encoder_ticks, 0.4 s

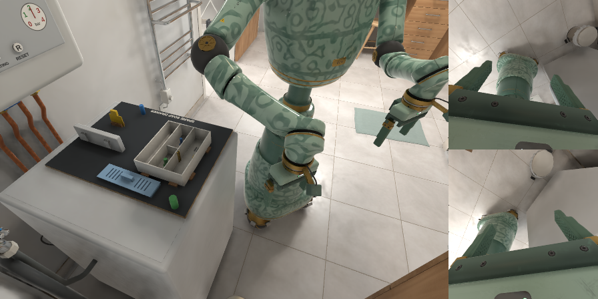R joints 38 55 -57 87 89 -89 53, 419 -386 69, 0 0 -100, 0 -100 0, 110. L joints 28 -7 -35 85 65 -141 93, 411 17 111, 0 0 -100, 0 -100 0, 110. Torso joints 485. Base. Camera 671 -696 608, -63 31 -71, 44 90 0
2480,2678,1401,3035,3057,1035,2645,110,2363,1969,1645,3014,2787,440,3109,110,485,0,0,2048

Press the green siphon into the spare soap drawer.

2437,2762,1425,3043,3086,1087,2732,44,2363,1969,1644,3014,2786,440,3109,110,485,0,0,2048
